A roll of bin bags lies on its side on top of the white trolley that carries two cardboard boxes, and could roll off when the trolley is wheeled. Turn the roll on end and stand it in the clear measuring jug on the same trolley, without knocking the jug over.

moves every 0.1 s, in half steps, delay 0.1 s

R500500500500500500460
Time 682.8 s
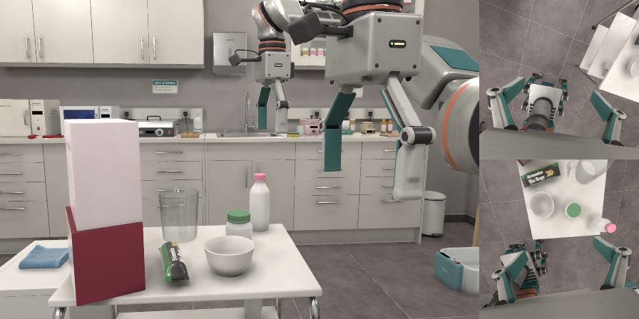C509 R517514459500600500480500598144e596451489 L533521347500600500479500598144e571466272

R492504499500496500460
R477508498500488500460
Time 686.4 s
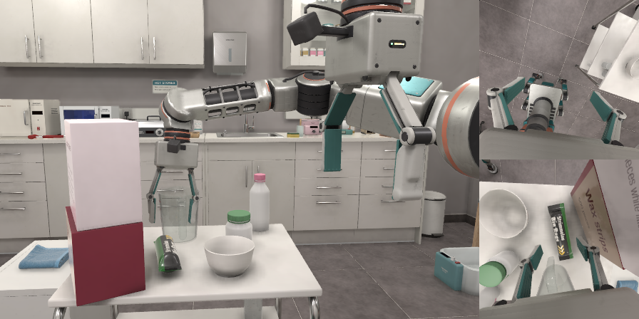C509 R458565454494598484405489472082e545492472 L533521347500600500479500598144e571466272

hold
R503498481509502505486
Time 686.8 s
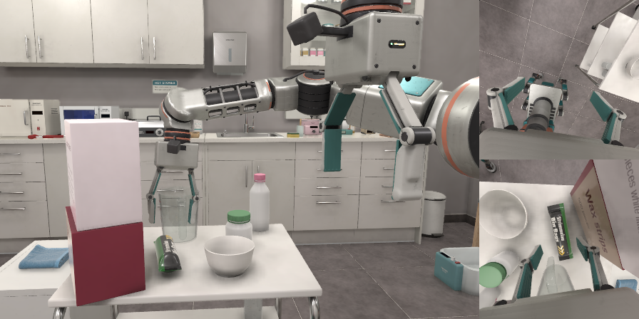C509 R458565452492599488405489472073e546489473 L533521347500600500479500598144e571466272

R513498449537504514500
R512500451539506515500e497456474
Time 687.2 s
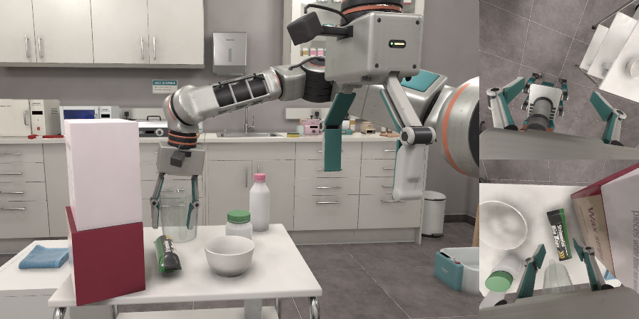C509 R460565443483598512405487472068e547481469 L533521347500600500479500598144e571466272

R508516456541506515500e476468433
R502538463537506514500e468498437
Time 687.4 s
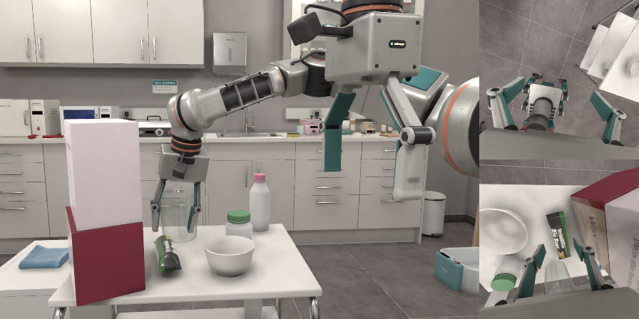C509 R461566439479595524405486472068e545478464 L533521347500600500479500598144e571466272

R495558472531504513500e466522445
R490576488520502509500e469540461
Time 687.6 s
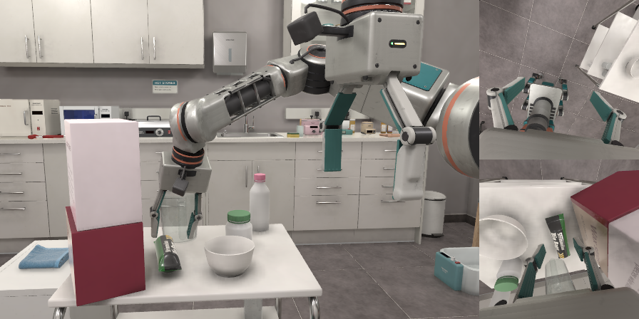C509 R461571437476591534405485472068e542479458 L533521347500600500479500598144e571466272

R486580500e473546474
R487568508
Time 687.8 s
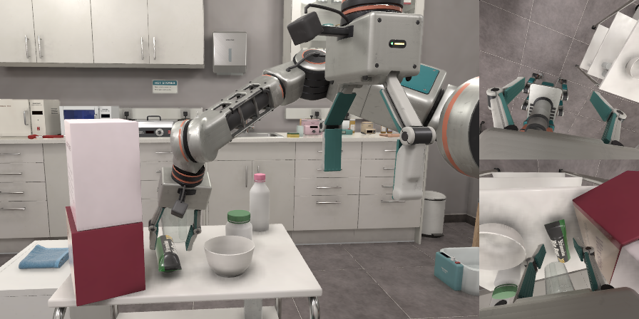C509 R460578436474589538405484472068e539483455 L533521347500600500479500598144e571466272

R491552508
R495528505
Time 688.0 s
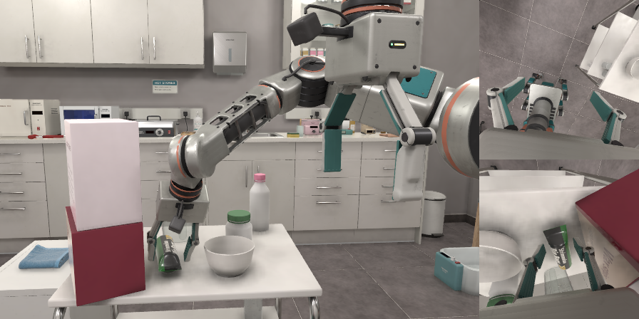C509 R459583437474589538405484472068e538486455 L533521347500600500479500598144e571466272

hold
R498502500
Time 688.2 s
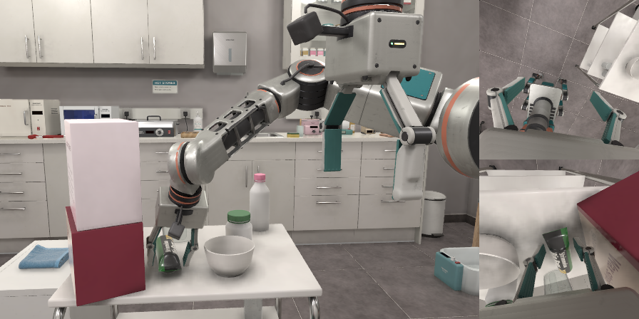C509 R459584437474589538405484472068e538487455 L533521347500600500479500598144e571466272

hold
hold
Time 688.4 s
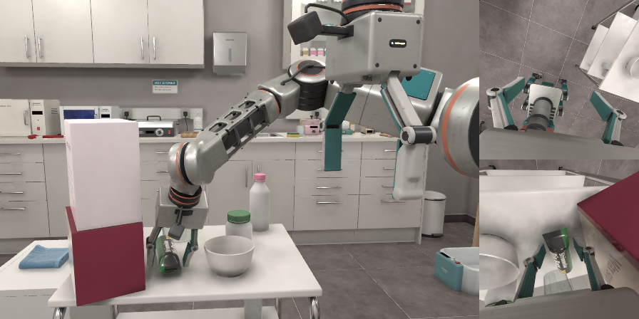C509 R459584437474589538405484472068e538487455 L533521347500600500479500598144e571466272

R500500500500500500473
hold
hold
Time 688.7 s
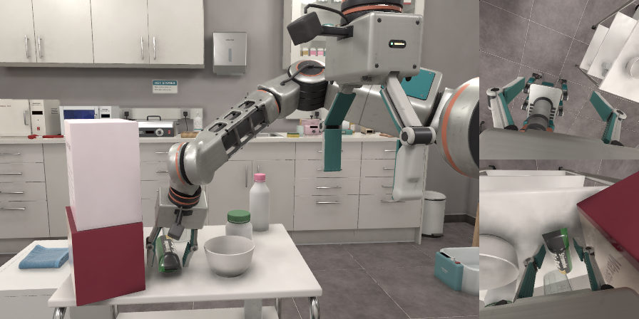C509 R459584437474589538405484472065e538487455 L533521347500600500479500598144e571466272

hold
hold
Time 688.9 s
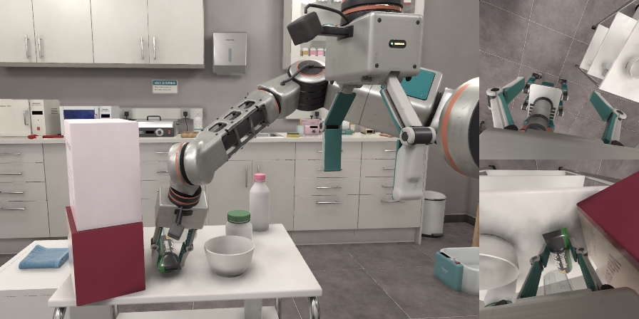C509 R459584437474589538405484472046e538487455 L533521347500600500479500598144e571466272

hold
R500498500498500500493
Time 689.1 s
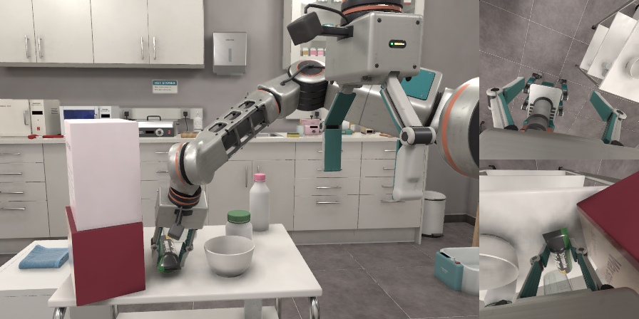C509 R459584437474589538405484472046e538487455 L533521347500600500479500598144e571466272

R500490498490498500500
R500478498478498500500
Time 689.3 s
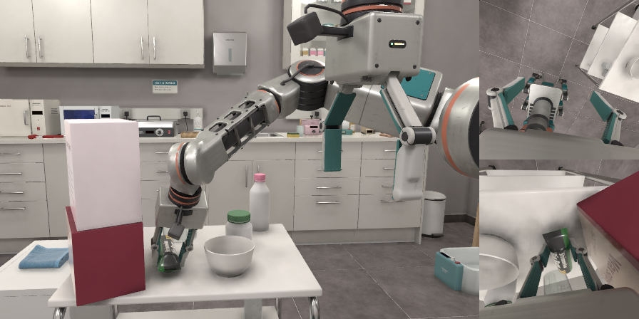C509 R459584437474590535405483472046e538487455 L533521347500600500479500598144e571466272

R499466496465498500500
R500460498458498501500
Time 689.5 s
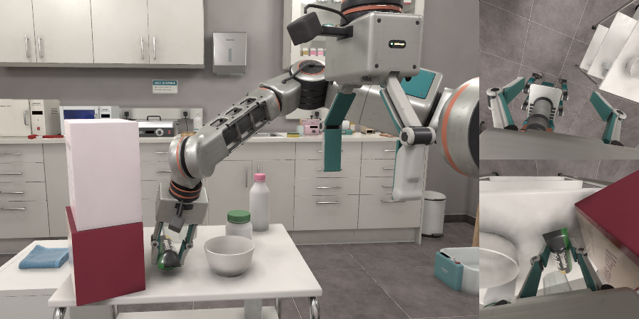C509 R459581437474592528406481473046e540487461 L533521347500600500479500598144e571466272

R499460496456498504500
R499458496454500506500
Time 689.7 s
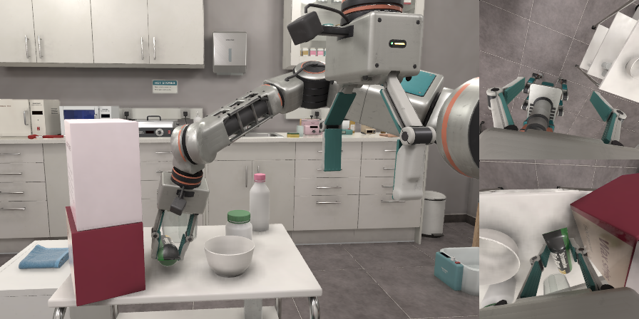C509 R459578437473595515406477475046e544487468 L533521347500600500479500598144e571466272

R497460496454502506500e545506569
R498460498454504506500e546504563
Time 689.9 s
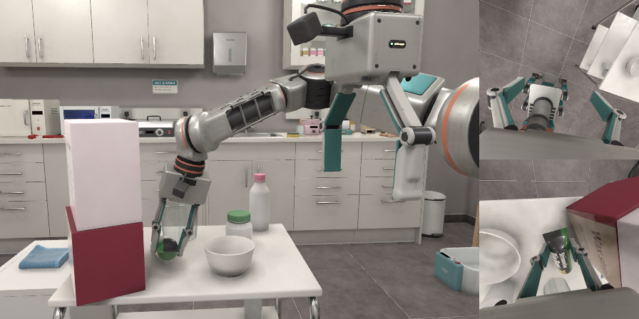C509 R458575436471596502406472479046e548488474 L533521347500600500479500598144e571466272

R498458498455506508500
R498458498455510508500
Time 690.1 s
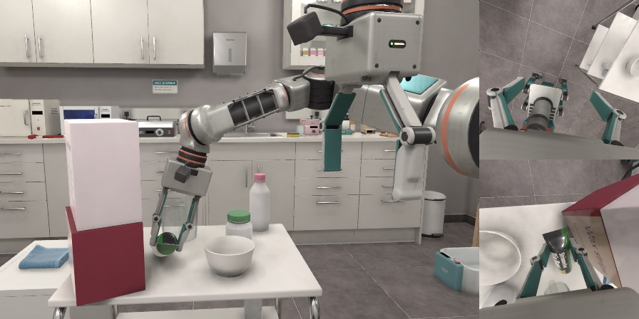C509 R458571436469594489407468485046e552488479 L533521347500600500479500598144e571466272

R498458498454512506500
R498458498454514506500e539516546
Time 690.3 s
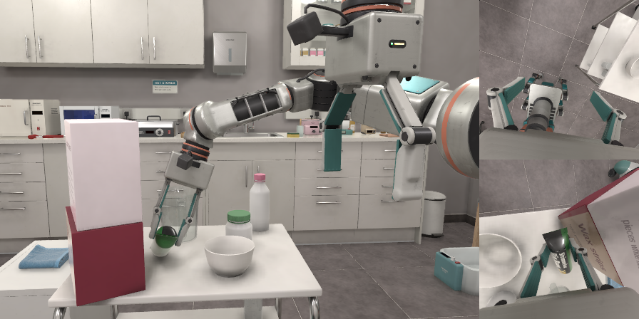C509 R458568436467591477407464493046e555490484 L533521347500600500479500598144e571466272

R496458499456516506500e538512540
R496458501457518508500e538516540
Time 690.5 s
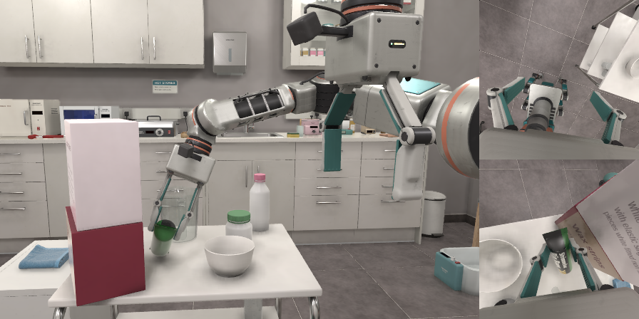C509 R458564436464587466407462502046e559491488 L533521347500600500479500598144e571466272

R497454505459520507500
R497452509459522507500
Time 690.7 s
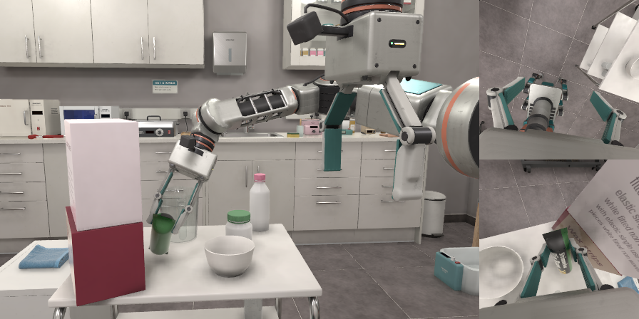C509 R457560436460581458409461512046e562493492 L533521347500600500479500598144e571466272

R495442515461526507500
R494432521463530507500
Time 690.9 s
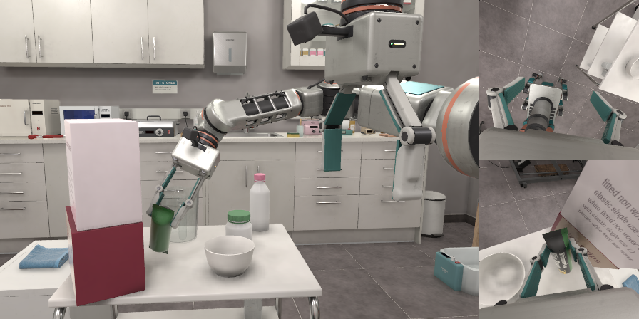C509 R457556437455575451411462524046e566495495 L533521347500600500479500598144e571466272

R493424530467532508500
R492418536469534509500
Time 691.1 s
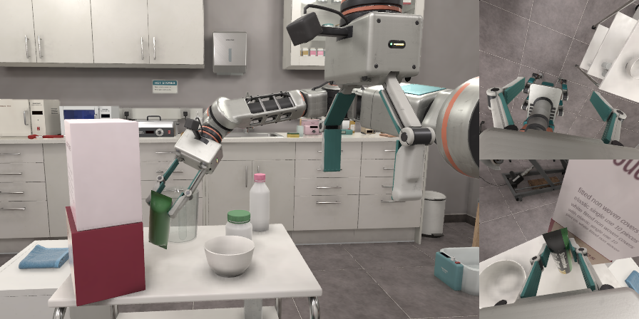C509 R456548440447567448416463540046e570496498 L533521347500600500479500598144e571466272

R491412542473536509500
R492410544473538507500
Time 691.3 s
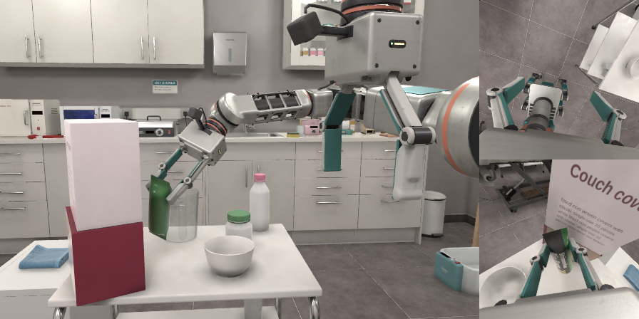C509 R455542443441562449420464549046e575496501 L533521347500600500479500598144e571466272

R492410546475540506500
R492412548475540506500
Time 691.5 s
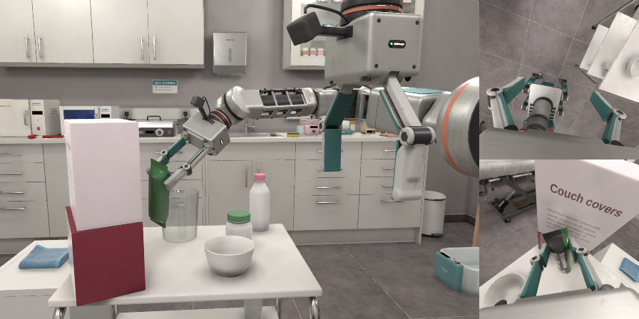C509 R455532448432556453429468563046e579496503 L533521347500600500479500598144e571466272

R493418552477540506500
R494424558476540504500
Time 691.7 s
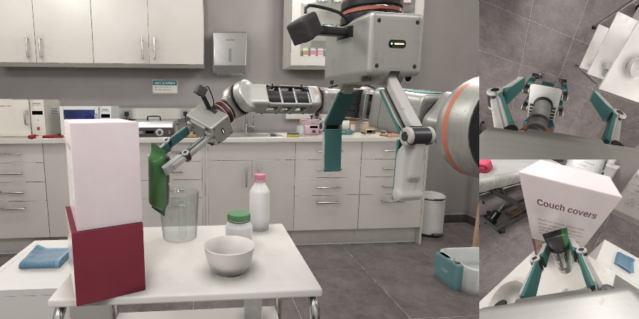C509 R454527451427553456436471571046e582497505 L533521347500600500479500598144e571466272

R497438565476542502500
R501452575476542502500
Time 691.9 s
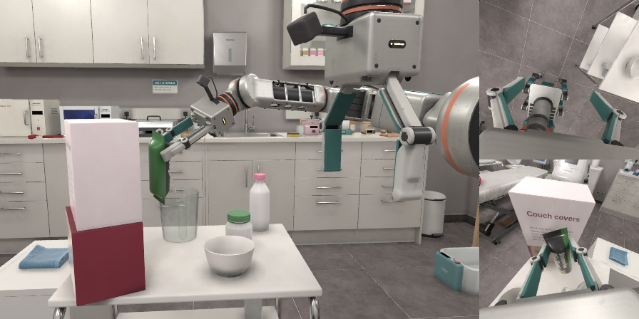C509 R454520458421549463448477582046e585498507 L533521347500600500479500598144e571466272

R504468582478542500500
R508480590477542498500
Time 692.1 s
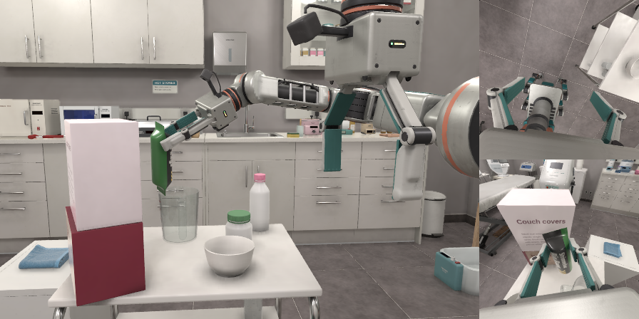C509 R454518464417547469456482588046e588500508 L533521347500600500479500598144e571466272

R511488596479544498500
R513494597481544497500
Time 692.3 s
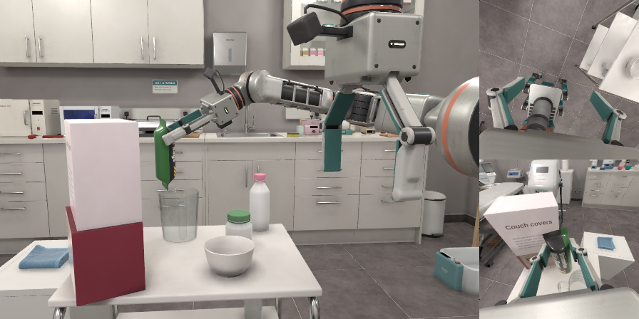C509 R455517472414546476468488594046e591503509 L533521347500600500479500598144e571466272

R512498591483540497500
R511498583485536495500
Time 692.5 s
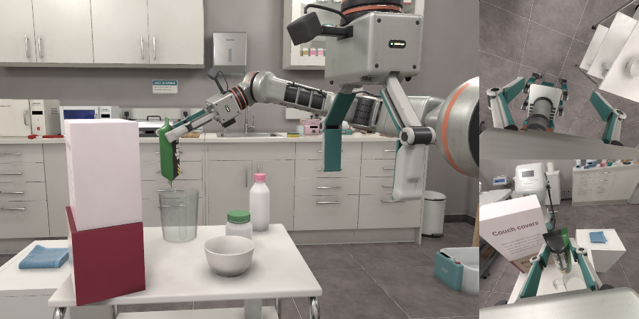C509 R456517480412546485480493598046e593506510 L533521347500600500479500598144e571466272

R508498566487528496500
R506498548491522497500
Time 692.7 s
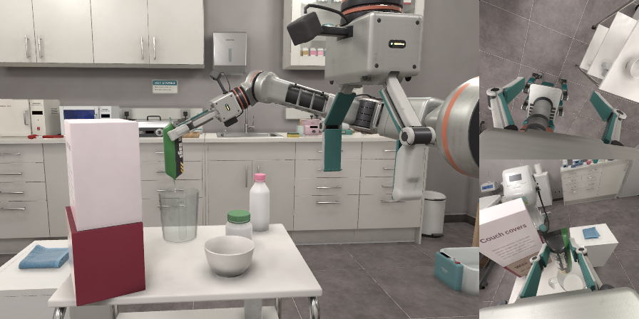C509 R457516488412547492491499600046e594507511 L533521347500600500479500598144e571466272

R503498528
hold
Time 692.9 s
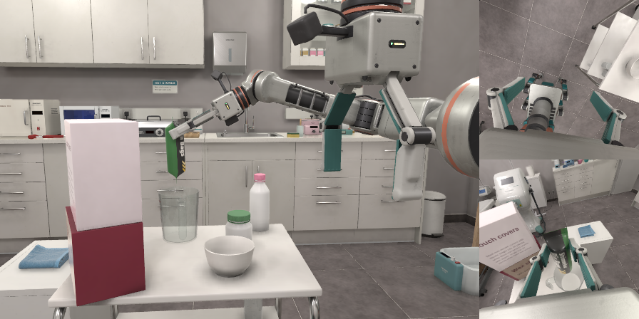C509 R457517490412547495494500600046e595507511 L533521347500600500479500598144e571466272

hold
hold
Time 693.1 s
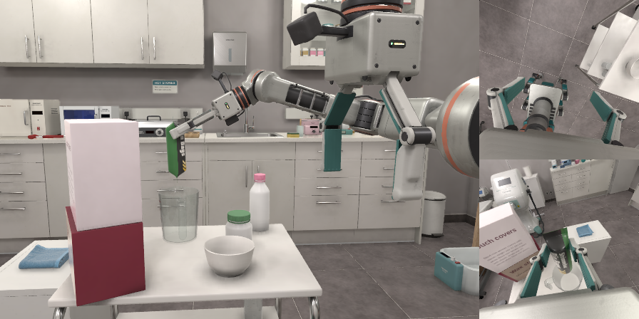C509 R457516491412547495494500600046e595507511 L533521347500600500479500598144e571466272

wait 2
R502528498
R500558498
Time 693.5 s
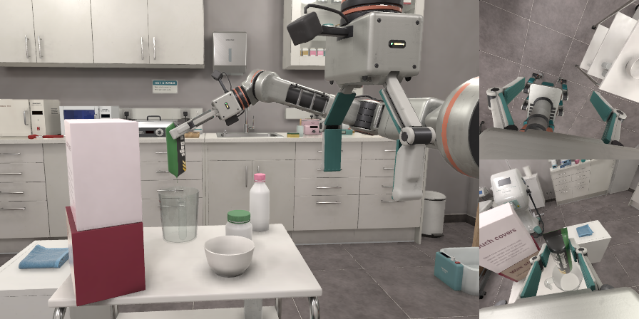C509 R457517490412547495494500600046e595508511 L533521347500600500479500598144e571466272

R500592500
R500604502
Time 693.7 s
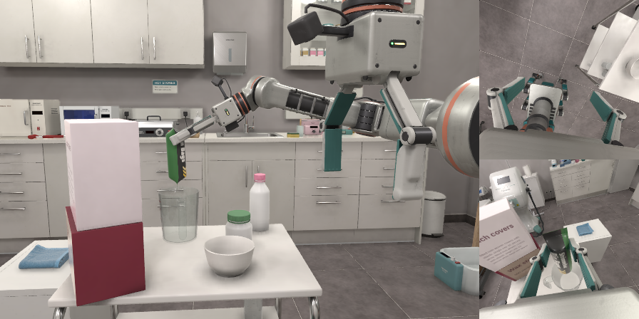C509 R457525490412547495495500600046e596510511 L533521347500600500479500598144e571466272

R502614500
R502614500
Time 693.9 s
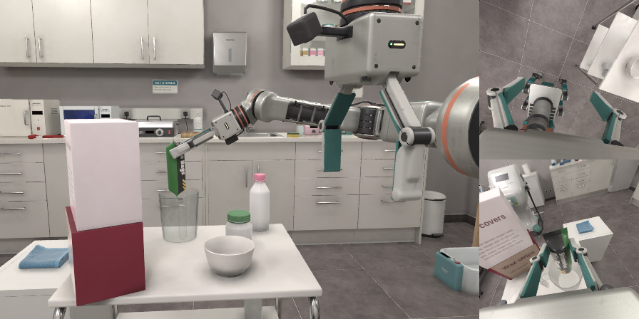C509 R457537490412547495495500600046e597512511 L533521347500600500479500598144e571466272

R500608498
R500596500
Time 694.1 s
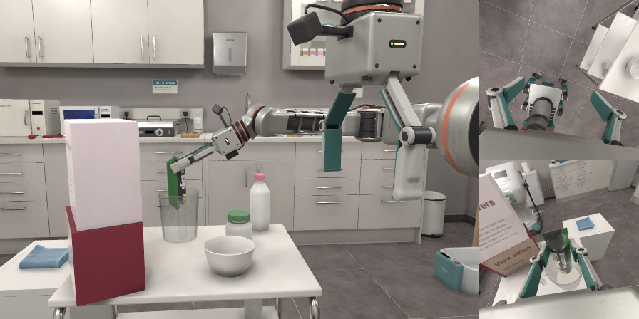C509 R457545490412547495494500600046e597514512 L533521347500600500479500598144e571466272

R502574498
R502554500
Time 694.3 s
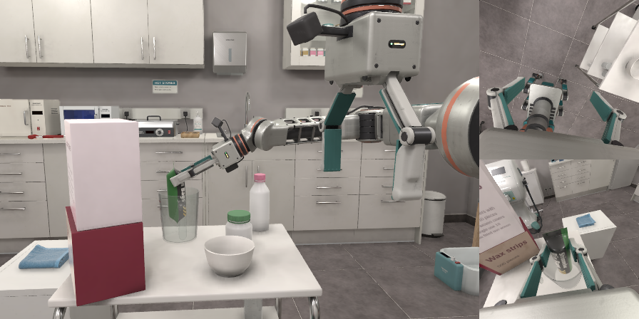C509 R457552490412547495494500600046e597514511 L533521347500600500479500598144e571466272

R502534500
R500522500
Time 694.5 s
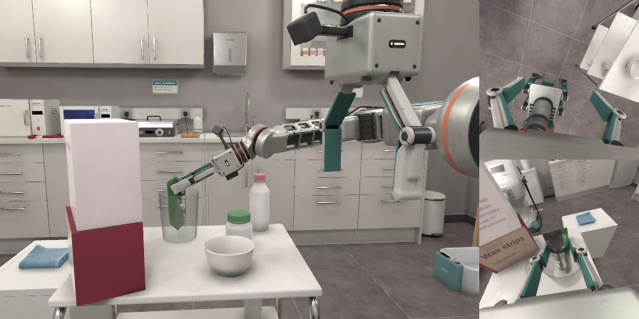C509 R457556490412547495494500600046e596513511 L533521347500600500479500598144e571466272

hold
hold
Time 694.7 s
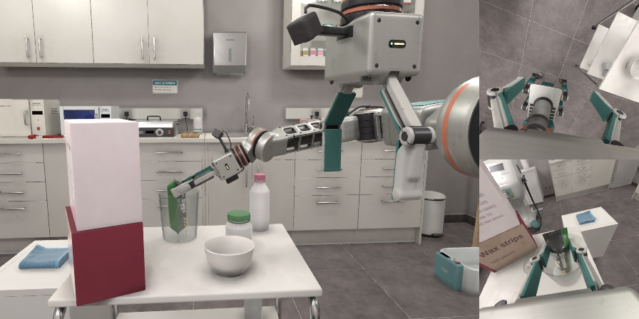C509 R457557490412547495494500600046e596513511 L533521347500600500479500598144e571466272

hold
R500502500500500498513
hold
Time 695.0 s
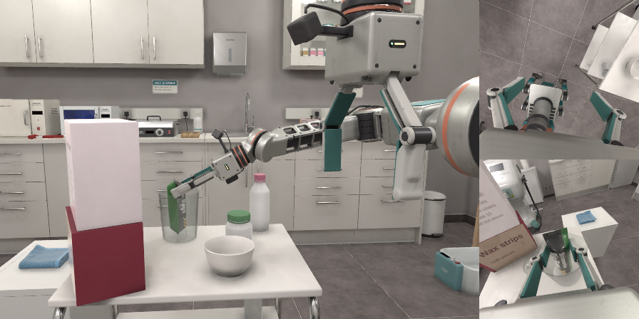C509 R457557490412547495494500600046e596513511 L533521347500600500479500598144e571466272

hold
hold
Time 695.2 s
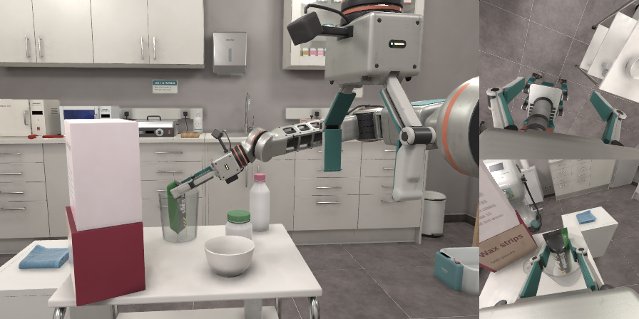C509 R457557490412547495494500600054e596512511 L533521347500600500479500598144e571466272

R502496500
R510484500
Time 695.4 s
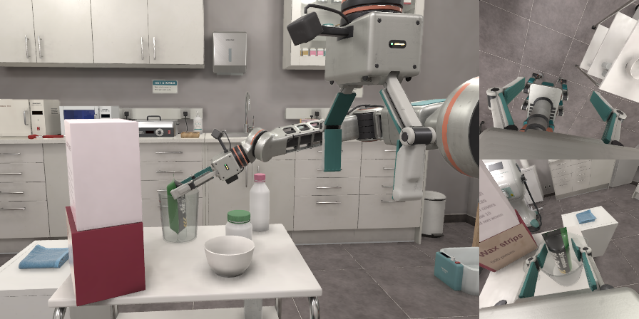C509 R457557490412548495494500600060e596512511 L533521347500600500479500598144e571466272

R520470500
R537452504
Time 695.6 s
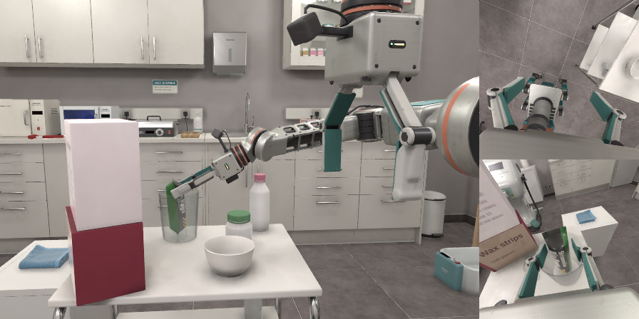C509 R458556490412548495494500600060e598515512 L533521347500600500479500598144e571466272

R553438503
R566432505
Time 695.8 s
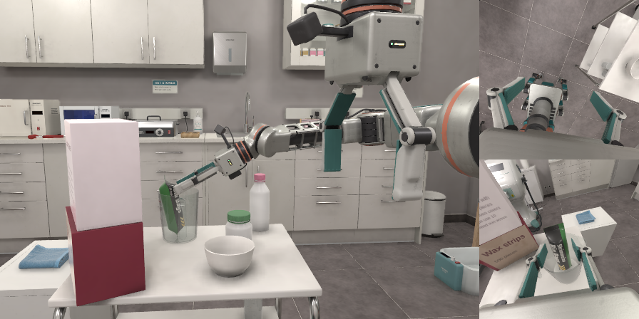C509 R461551491412548495494500600060e602520512 L533521347500600500479500598144e571466272

R572438506
R566450505
